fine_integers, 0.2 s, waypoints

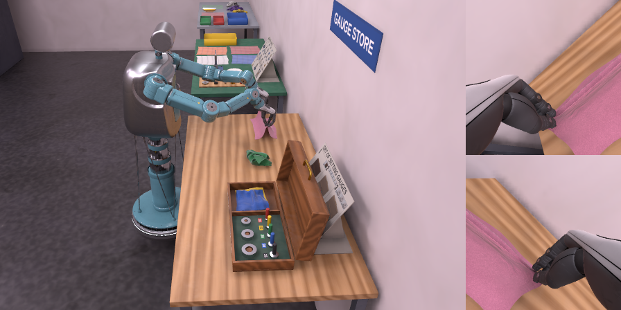R 670 -102 94, 0 0 -100, 100 4 0, 0, tips 12 37 125, 23 49 125, 3 51 126. L 660 130 95, 0 0 -100, -100 -5 0, 0, tips 15 -34 126, 25 -46 124, 7 -48 125. Base. Camera 384 -2092 1143, 3 84 -53, 100 -4 0
67017,-10185,9406,-21725,-22677,35,0,1206,3696,12483,2259,4924,12538,321,5084,12599,66026,13008,9450,-22754,21628,30,0,1537,-3415,12565,2484,-4568,12418,659,-4820,12452,0,0,0

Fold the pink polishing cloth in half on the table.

66615,-10187,11706,-21716,-22678,55,0,1743,6070,11599,2019,3842,12144,489,3915,11933,65523,13009,11750,-22755,21634,61,0,1797,-6046,11552,2043,-3799,12113,517,-3954,11980,-4,-15,0
